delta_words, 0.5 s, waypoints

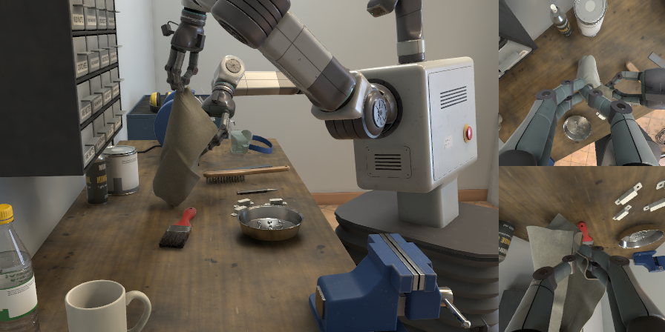R -107 291 1279, -22 71 -67, 96 4 -27, 0, tips 0 -5 146, 12 4 147, -12 5 148. L -170 137 1219, -24 97 6, 54 8 84, 0, tips 0 7 146, 12 -4 148, -12 -5 147. Camera 453, 0 27 96, 100 -1 0

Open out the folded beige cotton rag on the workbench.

R right 30 up 55 near 6 tipaway 7 cw 10 tipleft 1t500510495i500491496m500491496 L right 3 down 5 near 43 tipaway 6 ccw 32 tipleft 4 open 1t500488495i500511495m500509496
